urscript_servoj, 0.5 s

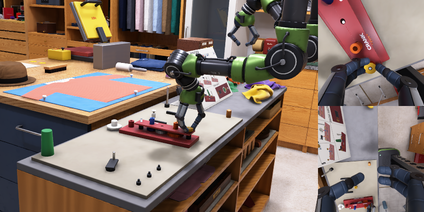R joints 25 -11 143 16 -98 160, 364 -323 323, -5 0 -100, -100 -4 5, 25, tips 0 -22 129, 12 21 131, -12 21 131. L joints 0 -7 95 34 -107 63, 381 168 71, 2 2 -100, -52 -85 -3, 15, tips 0 18 143, 12 -11 144, -12 -18 146. Torso joints 823. Base. Camera -113 1282 480, 47 -84 -27, -87 -50 5
servoj([0.4364, -0.1902, 2.4934, 0.2822, -1.7050, 2.7947]) # right
rq_move(204) # right
set_thumb([0.000, -0.022, 0.129]) # right
set_index([0.012, 0.021, 0.131]) # right
set_middle([-0.012, 0.021, 0.131]) # right
servoj([0.0084, -0.1222, 1.6535, 0.5848, -1.8687, 1.0937]) # left
rq_move(225) # left
set_thumb([0.000, 0.018, 0.143]) # left
set_index([0.012, -0.011, 0.144]) # left
set_middle([-0.012, -0.018, 0.146]) # left
set_torso([0.823])
set_base([0.000, 0.000, 0.0000])

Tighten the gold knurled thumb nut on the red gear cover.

servoj([0.4362, -0.1894, 2.4922, 0.2821, -1.7051, 2.7949]) # right
set_thumb([0.000, -0.021, 0.130]) # right
set_middle([-0.012, 0.020, 0.131]) # right
servoj([-0.0033, -0.0992, 1.6306, 0.5521, -1.9380, 0.9927]) # left
rq_move(255) # left
set_thumb([0.000, -0.005, 0.132]) # left
set_index([0.012, 0.004, 0.138]) # left
set_middle([-0.012, 0.005, 0.136]) # left
set_base([0.000, 0.000, -0.0001])
